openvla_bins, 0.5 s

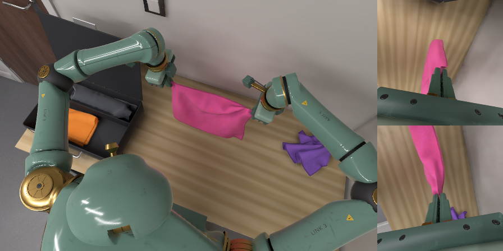R 216 -46 817, -11 19 98, 38 -90 22, 3. L -66 -147 857, 20 31 93, 34 -91 23, 2. Base. Camera 1838, 2 -41 -91

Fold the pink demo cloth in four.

128 128 128 128 128 128 11 128 128 128 128 128 128 2 128 128 128
